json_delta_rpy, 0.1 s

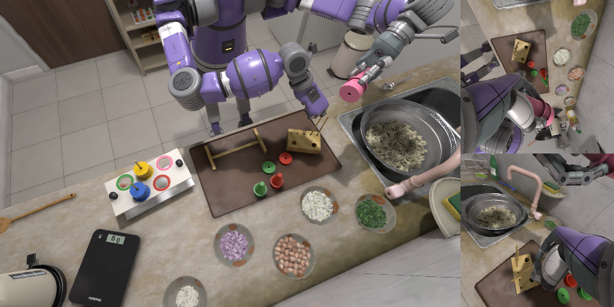R 459 141 213, -21 17 -96, 92 38 -13, 0, tips 18 37 106, 19 53 108, 6 44 66, -10 41 59. L 539 165 400, 42 -90 -6, 18 2 98, 32, tips 15 -22 124, 24 -69 125, 6 -70 125, -10 -43 56. Base. Camera 814 -256 855, -42 13 -90, 34 94 -2

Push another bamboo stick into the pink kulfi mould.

{"right": {"position": {"x": 1.2, "y": -9.3, "z": 8.9}, "rotation": {"roll": 2.3, "pitch": 3.9, "yaw": -3.0}}, "left": {"grip": 0.17}}
